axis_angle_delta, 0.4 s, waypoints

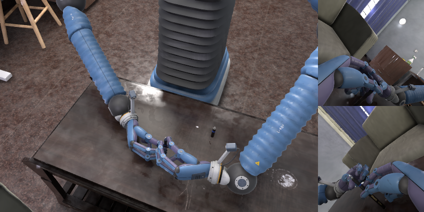R 792 118 78, 3 100 -4, 100 -3 0, 7, tips 14 31 144, 24 53 143, 6 53 142, -9 36 57. L 799 128 117, -52 -85 -4, -85 52 0, 16, tips 14 -26 145, 24 -57 143, 7 -57 142, -9 -32 69. Camera 1203 262 807, -59 -23 -77, -37 93 0

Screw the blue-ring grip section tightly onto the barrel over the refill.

right position: 0.0 0.0 0.0; gripper: 0.0; thumb: 0.2 1.1 -0.1; index: -0.1 -0.7 -0.2; middle: 0.0 -0.5 -0.3; ring: 0.0 0.0 0.0
left position: -0.3 0.1 0.0; rotation: 0.02 0.06 1.00 29.5; gripper: 1.6; thumb: 0.0 0.0 0.0; index: 0.0 0.0 0.0; middle: 0.0 0.0 0.0; ring: 0.0 0.0 0.1
